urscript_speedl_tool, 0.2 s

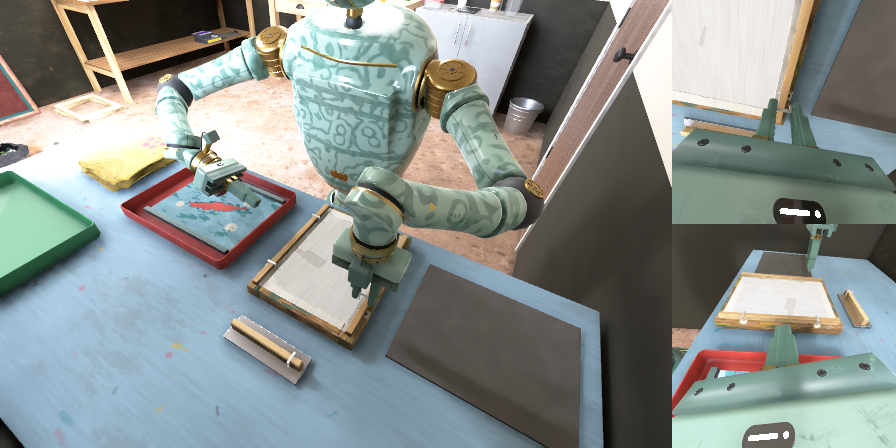R -169 448 547, 81 34 -48, -40 -28 -87, 0. L 65 465 318, 0 100 0, 87 0 -50, 20. Base. Camera 1349, 2 68 73, 100 -3 0

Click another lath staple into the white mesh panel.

speedl(in_tool([0.000, 0.000, 0.000, 0.00, 0.00, 0.00]), a=5) # right
rq_move(255) # right
speedl(in_tool([-0.001, 0.005, 0.048, 0.06, 0.02, 0.00]), a=5) # left
rq_move(255) # left
set_base([0.000, 0.000, 0.00])
